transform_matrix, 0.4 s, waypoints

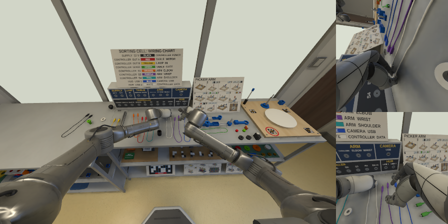R 672 -111 937, 30 45 -84, 88 -48 6, 21, tips 14 24 134, 16 77 136, 7 47 80, -11 44 72. L 813 -5 814, 71 8 -70, -11 99 0, 1, tips 17 -39 134, 17 -64 136, 7 -48 72, -11 -44 64. Base. Camera 138 -4 1500, 72 -2 -70, -3 -100 0
right matrix: 0.378 0.877 0.296 0.672 0.757 -0.476 0.447 -0.111 0.533 0.055 -0.844 0.937; gripper: 0.021; thumb: 0.014 0.024 0.134; index: 0.016 0.077 0.136; middle: 0.007 0.047 0.080; ring: -0.011 0.044 0.072
left matrix: -0.699 -0.112 0.706 0.813 -0.080 0.994 0.078 -0.005 -0.710 -0.001 -0.704 0.814; gripper: 0.001; thumb: 0.017 -0.039 0.134; index: 0.017 -0.064 0.136; middle: 0.007 -0.048 0.072; ring: -0.011 -0.044 0.064
base: 0.000 0.000 0.000

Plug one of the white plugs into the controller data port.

right matrix: 0.378 0.877 0.296 0.673 0.757 -0.477 0.447 -0.111 0.533 0.055 -0.845 0.936; ring: -0.011 0.044 0.071
left matrix: -0.703 -0.111 0.703 0.812 -0.078 0.994 0.080 -0.005 -0.707 0.001 -0.707 0.839; gripper: 0.000; thumb: 0.020 -0.070 0.120; index: 0.023 -0.033 0.121; middle: 0.007 -0.049 0.067; ring: -0.011 -0.045 0.061
